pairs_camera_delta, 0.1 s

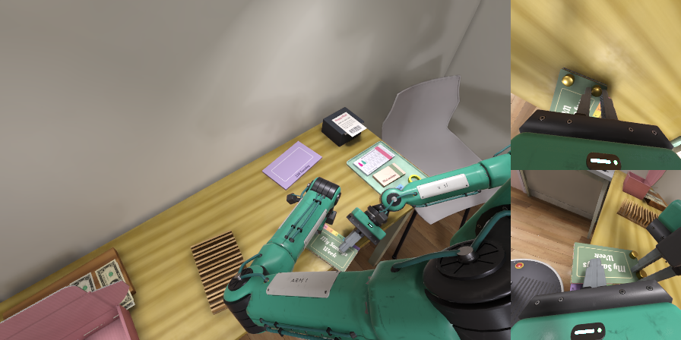R 275 242 994, -68 72 12, -73 -69 3, 0. L 204 189 1045, 7 60 79, 45 -73 51, 18. Base. Camera 983, -6 -60 -80

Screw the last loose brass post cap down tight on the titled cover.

R: position x=+2 y=+1 z=+3 rotation rx=+0.2 ry=+0.3 rz=-0.4 | L: position x=-2 y=+0 z=+5 rotation rx=+2.0 ry=+14.1 rz=+19.0 grip=-18 | base forward=+0 left=+0 turn_left=+0.0
